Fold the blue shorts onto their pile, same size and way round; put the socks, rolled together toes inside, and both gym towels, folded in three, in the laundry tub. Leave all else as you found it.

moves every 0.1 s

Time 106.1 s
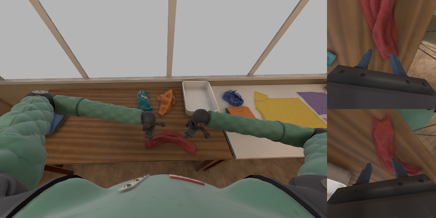C553 R540669327489599506440498420062e666611290 L477682329500600500486500401052e356597329 E500552

R503488506502500505500 L495500495500517500500
R503488506503500505500 L495500495500518500500
R502489506503501505500 L496500495500518500500
R502490506503501505504 L496501495500517500500
R503489506503501505500 L496501496500517500500
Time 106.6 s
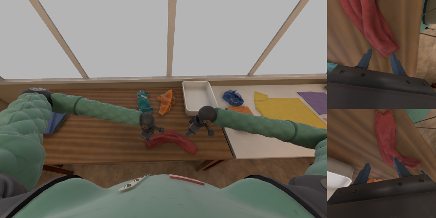C553 R541663331480597511440496420066e671606286 L475682327500600500455500411052e355593330 E500552

R502490505503500505500 L496501496500517500503
R502491505503500505500 L496501495500517500500e502490506
R501491505503500505504 L496501496500517500500
R500491504503501505500 L497501497500517500500
R501490504503501505504 L497502496500518500500
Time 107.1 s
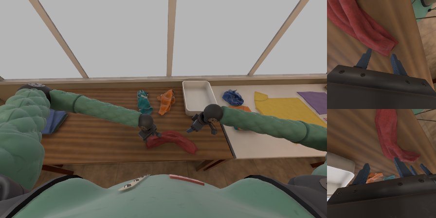C553 R542659334471594516439495421074e675601281 L474683325500600500429500429055e355588332 E500552

R502487507502501506500 L495506495500518500500
R503483510502501507504 L494511493500517500500
R502482511503501507500 L494515493500517500500
R501483510503501507500 L495518494501517500500
R500485508503501507500 L496520496500513500500
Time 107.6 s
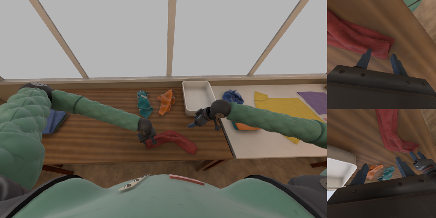C553 R544651339460589520439491421078e680595277 L472691322500600500411500455055e356588333 E500552

R499487506502501506500 L498520498500508500500
R499490503502500505500 L499517499500504500500
R498493501501500504503 L499513499
L499506499
L499502499
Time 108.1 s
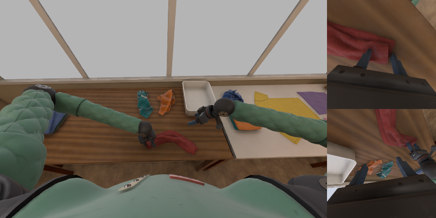C553 R544647341454586522439488422081e682592274 L471698322500600500408500460055e357591333 E500552

L499503499500500500500
R499499500
hold
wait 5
R498498498
hold
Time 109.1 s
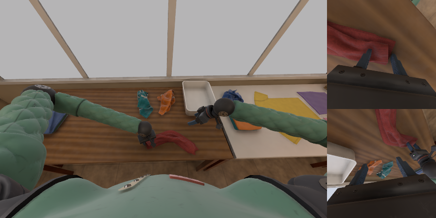C553 R543647341454586522439488422081e682592274 L471698323501600500408501460055e357591333 E500552

hold
R499499499
L500502499500500501492
hold
L500502499500500501485
L500502499
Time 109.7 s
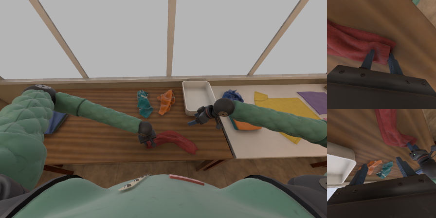C553 R543647341454586522439488422081e681592274 L472697323501600501408501460040e357591333 E500552

L500502499500499501490
Le506499505
L499502499499500501492
L500502499
L500502499500500501492
